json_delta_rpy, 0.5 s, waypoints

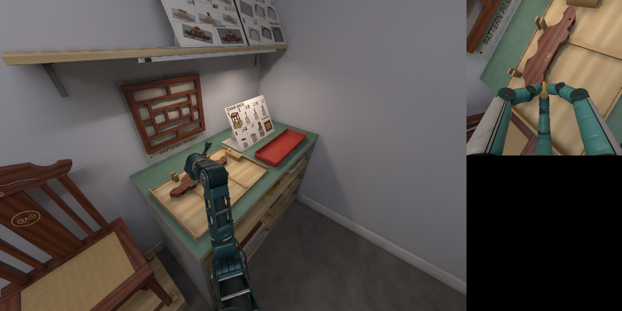R 125 594 156, 5 62 -78, 38 -74 -56, 9, tips 0 -13 152, 11 6 152, -11 6 152. Base. Head 67 36. Camera 63 80 608, 32 74 -59, 92 -39 0

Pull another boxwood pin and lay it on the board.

{"arm": {"position": {"x": 0.2, "y": 0.4, "z": 0.1}, "rotation": {"roll": 0.0, "pitch": 0.1, "yaw": 0.0}, "grip": 0.00, "thumb": {"thumb_x": 0.0, "thumb_y": 13.5, "thumb_z": -7.1}, "index": {"index_x": -18.2, "index_y": -10.5, "index_z": -12.0}, "middle": {"middle_x": 19.0, "middle_y": -12.0, "middle_z": -13.0}}, "base": {"forward": 126.5, "left": 11.7, "turn_left": 10.9}, "head": {"pan": -0.1, "tilt": 0.0}}
